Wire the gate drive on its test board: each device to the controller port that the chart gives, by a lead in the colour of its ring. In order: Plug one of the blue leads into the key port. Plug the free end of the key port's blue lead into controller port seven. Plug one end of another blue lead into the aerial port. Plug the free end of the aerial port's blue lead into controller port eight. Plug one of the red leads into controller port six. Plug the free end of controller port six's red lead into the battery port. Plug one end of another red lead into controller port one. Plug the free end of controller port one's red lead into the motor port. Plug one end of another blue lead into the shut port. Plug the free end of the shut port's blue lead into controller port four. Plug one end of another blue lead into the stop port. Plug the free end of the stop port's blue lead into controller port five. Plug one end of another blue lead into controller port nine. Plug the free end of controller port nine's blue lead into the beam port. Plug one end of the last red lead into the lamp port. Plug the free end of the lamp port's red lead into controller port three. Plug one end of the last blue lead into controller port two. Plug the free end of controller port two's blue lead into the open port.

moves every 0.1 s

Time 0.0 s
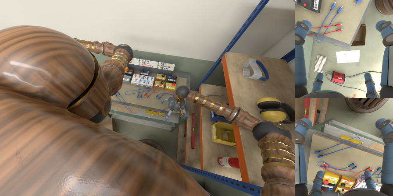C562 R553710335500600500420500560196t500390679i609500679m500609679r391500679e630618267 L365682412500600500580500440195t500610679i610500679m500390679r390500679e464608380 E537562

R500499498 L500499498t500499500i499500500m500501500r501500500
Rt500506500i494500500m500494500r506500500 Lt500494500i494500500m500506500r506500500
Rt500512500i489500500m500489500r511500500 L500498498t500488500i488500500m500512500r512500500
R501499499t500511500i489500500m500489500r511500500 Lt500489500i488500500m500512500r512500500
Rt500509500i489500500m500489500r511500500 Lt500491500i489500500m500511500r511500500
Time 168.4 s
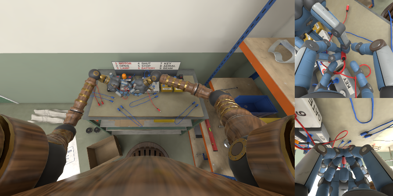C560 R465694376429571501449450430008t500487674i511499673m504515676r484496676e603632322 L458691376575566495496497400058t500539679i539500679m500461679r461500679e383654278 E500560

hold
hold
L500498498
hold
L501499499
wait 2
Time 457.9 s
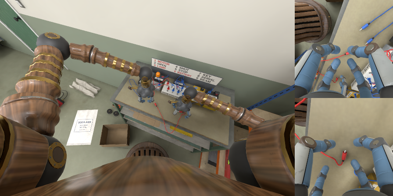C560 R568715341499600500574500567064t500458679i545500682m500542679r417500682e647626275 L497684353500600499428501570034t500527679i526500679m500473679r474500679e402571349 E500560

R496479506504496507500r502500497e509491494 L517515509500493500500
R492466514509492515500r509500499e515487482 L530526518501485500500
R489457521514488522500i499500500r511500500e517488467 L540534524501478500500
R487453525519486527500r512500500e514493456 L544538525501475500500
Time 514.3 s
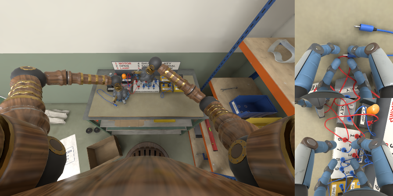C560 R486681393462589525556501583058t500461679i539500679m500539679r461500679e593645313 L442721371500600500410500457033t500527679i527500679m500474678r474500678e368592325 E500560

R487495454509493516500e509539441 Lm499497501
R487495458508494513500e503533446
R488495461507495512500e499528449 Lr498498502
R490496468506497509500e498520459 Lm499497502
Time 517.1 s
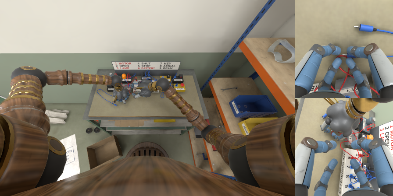C560 R478677368437571533547500589058t500461679i539500679m500539679r461500679e595664280 L442721371500600500410500457027t500525679i524500679m499477678r478500678e368592326 E500560

L500495499r494501502
Lr498501501
L501500499r501500499
L501504499m501500500r503500499
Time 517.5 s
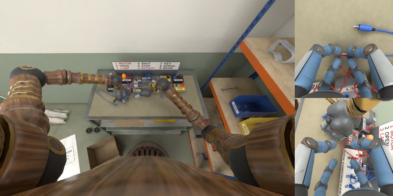C560 R478677368437571533547500589058t500461679i539500679m500539679r461500679e595664280 L442720371500600500410500457028t500523679i524500679m500476679r474500680e368592325 E500560

L501505499
hold
Lr501499500
Lm499500500
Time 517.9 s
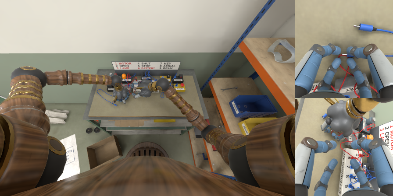C560 R478677368437571533547500589058t500461679i539500679m500539679r461500679e595664280 L442721371500600500410500457027t500523679i524500679m500476678r476501678e368593326 E500560

hold
Lm499500501
Lt500495500i496500500m500504500r504499500
hold
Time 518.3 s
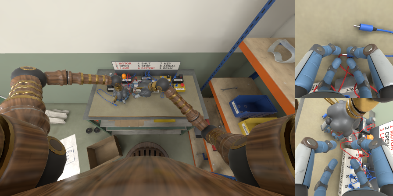C560 R478677368437571533547500589058t500461679i539500679m500539679r461500679e595664280 L442721371500600500410500457026t500523679i523500679m500477679r477500679e368593325 E500560

Lt500495500i495500500m500505500r504499500
Lt500501500i495500500m499505500r505500500
Li495500500m499502500r505500500
Lt500498499i499500500m499502499r502500499
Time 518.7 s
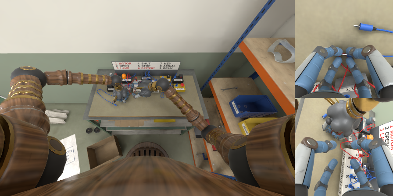C560 R478677368437571533547500589058t500461679i539500679m500539679r461500679e595664280 L442721371500600500410500457022t500522680i518500679m501480679r480500680e368593326 E500560

Lt500493497i496500497m499506497r505500497
Lt500489495i492500494m499511494r510500494
Lt500488494i488500492m499515492r515500492
Lt500492496i492500496m500509495r511502494
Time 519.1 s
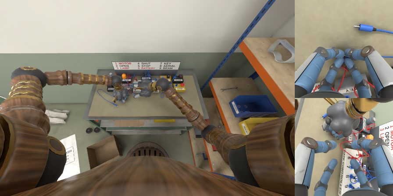C560 R478677368437571533547500589058t500461679i539500679m500539679r461500679e595664280 L442721371500600500410500457007t500515677i511501674m499489675r483497677e368593325 E500560

Lt500498499i501499501m501499500r504503498
hold
hold
L501496499
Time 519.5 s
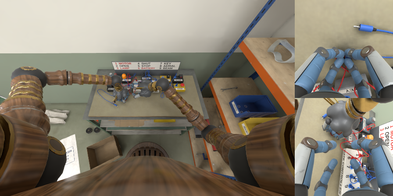C560 R478677368437571533547500589058t500461679i539500679m500539679r461500679e595664280 L442721371500600500410500457009t500516677i512500675m500487675r483497677e368593326 E500560

L501490499500497500500
L501480499498487497500t500497499m500501500
L501472499496475494500i499500500m500502500r505503498e486495489
L499474500494464493500i500499500m500501500r504503498e484499485
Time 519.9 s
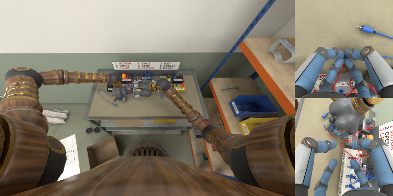C560 R478677368437571533547500589058t500461679i539500679m500539679r461500679e595664279 L442714371504600498420502440008t500515677i512500675m500487676r483497677e364591322 E500560

L500479500491459492500t500497498i498500499m500502499r505503497e486508483
L502483500489457493500t500496498i497500498m500504498r507503496e489514483
L503484502487456494500t500495497i496500497m501505497r508503495e492515485
L503486502486457494500t500494497i495500497m501506496r510503495e494512488
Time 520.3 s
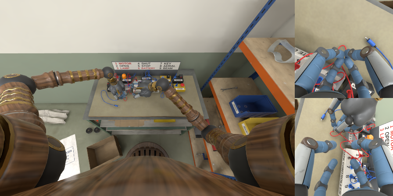C560 R478677368437571533547500589058t500461679i539500679m500539679r461500679e595664280 L443706371519598489473495404006t500514677i511501674m499488675r484497677e359595315 E500560

L504487502485458495500i494499496m501507496r511503494e497512491
L505488501482458496500t500494497i494499497e499511494
L506488501481459497500r511504494
L507488503480460498500
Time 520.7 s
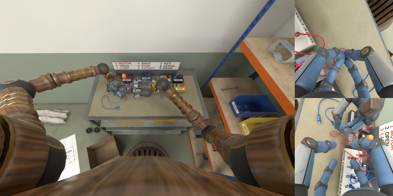C560 R478677368437571533547500589058t500461679i539500679m500539679r461500679e595664280 L445700372534592482534470411005t500514677i510501674m499489674r484496677e357598311 E500560

L509490503478460499500e505509501
L510491504476461500500e507506505
L511492504475462501500e509507506
L512493505473463501500e510508507
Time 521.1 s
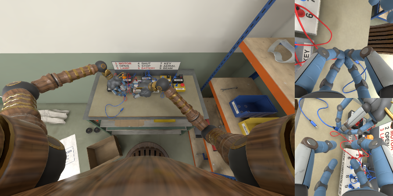C560 R478677368437571533547500589058t500461679i539500679m500539679r461500679e595664280 L450696374548584474574446460005t500514677i510501674m499489674r484496677e359602312 E500560

L514495505472465502500e512507509
L515497506473468503500e514507512
L516497506474471503500e514506511
L514498504480479502500e513506510
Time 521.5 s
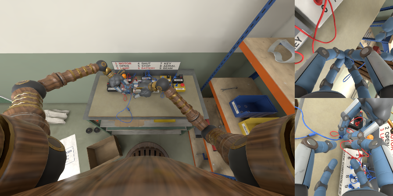C560 R478677368437571533547500589058t500461679i539500679m500539679r461500679e595664280 L456694377559574468580445524005t500514677i510501674m499489674r484496677e364604316 E500560

L510499502488487501500
L505500501495494501500
hold
L501499499t500497498i498499499m501502499r507505496
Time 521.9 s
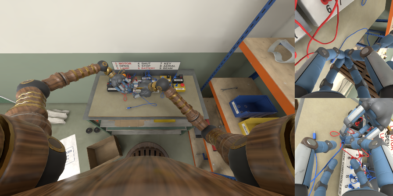C560 R478677368437571533547500589058t500461679i539500679m500539679r461500679e595664279 L459694378562571467577450539005t500514677i510501674m499489674r484496677e366605317 E500560

hold
hold
hold
hold
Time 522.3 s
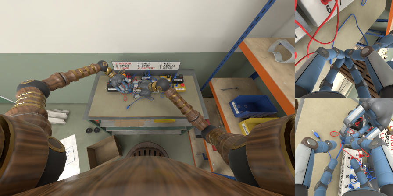C560 R478677368437571533547500589058t500461679i539500679m500539679r461500679e595664279 L459694378562571467577450539006t500514677i510501674m499489675r484497677e366605317 E500560

hold
R500500499
R497503499500501500500 Lt500499500i501499501m501499501r503505498
R493508500501501501500
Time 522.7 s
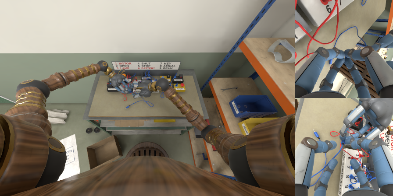C560 R477678368438571533547500588058t500461679i539500679m500539679r461500679e594664279 L459694378562571467577450539007t500515677i511501675m499488675r484498677e365605317 E500560

R486516503504503501500 Lr503502499
R480523506505504501500 Lt500498499i499500500m500501499r502499499
R478524508504503501500 Lt500497498i498500499m500503498r503499499
R480521509503502501500 Lt500502502i504500503m500497503r498500503
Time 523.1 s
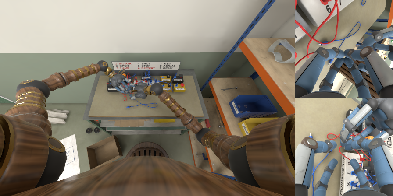C560 R470685371438568539550496586058t500461679i539500679m500539679r461500679e587668276 L459694378562571467577450539007t500514677i511500676m500487676r487500676e365605317 E500560

R488514507e491501504 Lt500500501i501500501m501500501r499500501
R495507503 Lt500496498i495500497m501506497r505500497
R500502501 Lt500501500i502500501m500499501r499500501
Lt500502501i504500502m500497502
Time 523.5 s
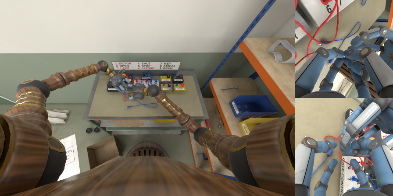C560 R465691374438567541551495586058t500461679i539500679m500539679r461500679e585668277 L459694378562571467577450539006t500513677i512500676m500488677r487500676e366605317 E500560

hold
hold
R509496499500498500500 L497502492504503502500t500504501i504500501m500496501r496500501
R519492501499494499500 L493505484509507504500t500509500i509500500m500490500r491500500
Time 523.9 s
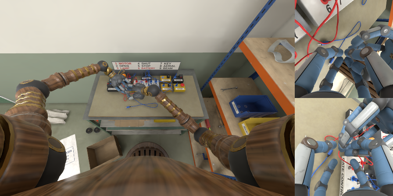C560 R466690373438567540550495586058t500461679i539500679m500539679r461500679e586668277 L458695377561572467579450536013t500516679i516500678m500484679r484500678e365605316 E500560

R535486504498485497500e522488518 L489507476517514509500t500510500i510500500m500489500r489500500
R548480506496477496500e517487520 L486509470523520513500t500507499
R556476509496474498500e520483525 L485510466525526516500
R553477506496472500500i499507500e531474535 L486510466526530518500
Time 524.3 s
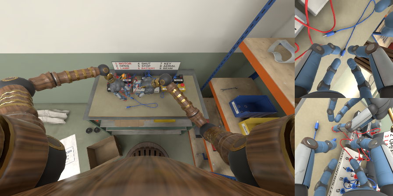C560 R484683375432571518523497597058t500461679i539499679m500539679r461500679e594663284 L452700366539589478591460498034t500527679i526500678m500474679r474500678e357594313 E500560

R544480505497478501500i500501500e531473533 L485510467523532520500
R531485504498487501500 L485511466520531521500t500499500
R516492501499493501500 L487509471514524518500
L489506478508516512500
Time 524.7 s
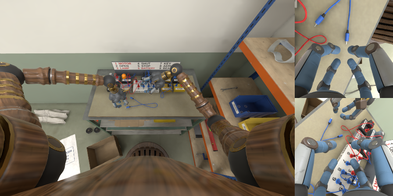C560 R497677376429570500500500600058t500461679i539500679m500539679r461500679e603655292 L443705352506600497587493451034t500527678i526500678m500473679r473500678e357580319 E500560

L492504487503508507500e507494509
R500499499
hold
L501499500500500500500
